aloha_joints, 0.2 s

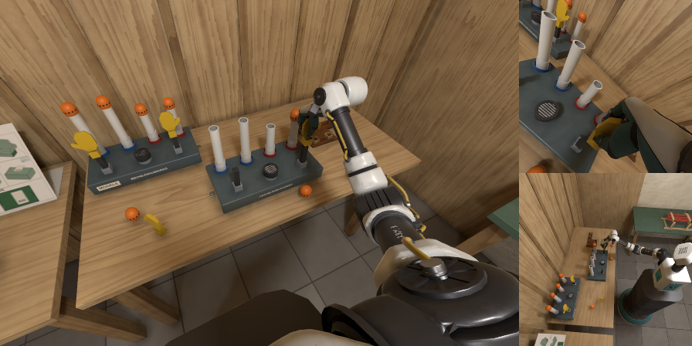R joints 34 37 85 42 -83 -11, 559 -450 233, 0 0 -100, 99 15 0, 7, tips 15 34 124, 21 56 126, 4 54 125, -13 51 122, -28 52 110. Torso joints 420. Base. Head -25 48. Camera 66 -39 721, 60 -28 -75, -42 -91 0
[0.590, 0.646, 1.486, 0.736, -1.453, -0.187, 0.07, 0.015, 0.034, 0.124, 0.021, 0.056, 0.126, 0.004, 0.054, 0.125, -0.013, 0.051, 0.122, -0.028, 0.052, 0.110, 0.420, 0.000, 0.000, 0.000, -0.435, 0.839]

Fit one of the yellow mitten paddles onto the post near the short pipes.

[0.600, 0.640, 1.456, 0.746, -1.444, -0.225, 0.00, 0.014, 0.054, 0.117, 0.021, 0.044, 0.120, 0.004, 0.050, 0.123, -0.012, 0.047, 0.120, -0.028, 0.052, 0.110, 0.420, 0.000, 0.000, 0.000, -0.435, 0.839]
